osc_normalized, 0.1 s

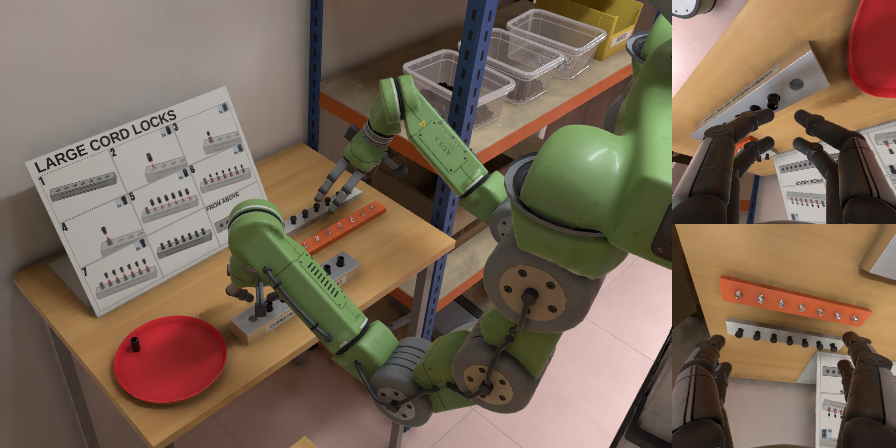R 591 -187 105, 39 2 -92, -6 100 0, 126, tips 18 -74 147, 18 74 147, -18 74 147, -18 -74 147. L 556 130 77, 29 -34 -89, 76 65 0, 21, tips 18 18 146, 18 -19 147, -18 -19 146, -18 19 146. Base. Camera -24 780 943, 42 -64 -64, -81 -58 4

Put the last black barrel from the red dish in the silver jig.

[0.000, 0.000, 0.000, 0.000, 0.000, 0.000, -1.00, 0.000, 0.000, 0.000, 0.000, 0.000, 0.000, 0.000, 0.000, 0.000, 0.000, 0.000, 0.000, 0.036, 0.050, 0.000, 0.002, -0.013, 0.121, 0.67, 0.000, 0.000, 0.000, 0.000, 0.000, 0.000, 0.000, 0.000, 0.000, 0.000, 0.000, 0.000, 0.000, 0.000, 0.000]
